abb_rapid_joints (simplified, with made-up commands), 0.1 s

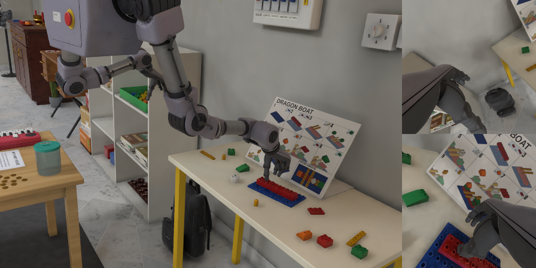R joints 18 -3 61 0 -41 -5, 576 -235 43, 0 0 -100, 100 8 0, 51, tips 15 12 124, 23 78 126, 5 78 125, -11 40 65, -27 38 59. L joints 1 25 109 21 -71 8, 488 386 219, 0 0 -100, -100 0 0, 96, tips 15 12 123, 26 -105 124, 5 -106 125, -16 -106 122, -40 -102 103. Torso joints 547. Base. Camera -468 -966 647, 63 69 -34, 75 -66 5
T_ROB_R: MoveAbsJ [17.8,-3.1,60.6,-0.1,-41.2,-4.5], v10, fine, tool0;
T_ROB_R: g_MoveTo 50.9;
T_ROB_R: Set_thumb [15.1,12.3,124.4];
T_ROB_R: Set_index [23.3,78.3,125.5];
T_ROB_R: Set_middle [5.0,78.0,125.3];
T_ROB_R: Set_ring [-11.4,40.5,65.5];
T_ROB_R: Set_little [-27.0,37.6,59.2];
T_ROB_L: MoveAbsJ [0.7,25.3,109.1,21.3,-71.2,8.5], v10, fine, tool0;
T_ROB_L: g_MoveTo 96.0;
T_ROB_L: Set_thumb [15.0,12.0,123.1];
T_ROB_L: Set_index [25.9,-105.4,124.4];
T_ROB_L: Set_middle [5.0,-106.2,125.3];
T_ROB_L: Set_ring [-16.1,-106.3,121.7];
T_ROB_L: Set_little [-39.7,-102.0,103.2];
Set_torso [547.4];
Set_base [0.0,0.0,0.0];

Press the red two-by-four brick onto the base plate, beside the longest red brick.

T_ROB_R: MoveAbsJ [17.3,-3.1,58.7,0.0,-38.8,-4.6], v80, fine, tool0;
T_ROB_R: g_MoveTo 48.2;
T_ROB_R: Set_thumb [14.8,15.2,124.5];
T_ROB_R: Set_index [23.5,78.4,125.5];
T_ROB_R: Set_ring [-11.5,40.4,64.7];
T_ROB_R: Set_little [-27.2,37.6,58.9];
T_ROB_L: MoveAbsJ [0.5,25.5,109.3,21.5,-71.3,8.6], v20, fine, tool0;
Set_base [0.1,0.1,0.0];
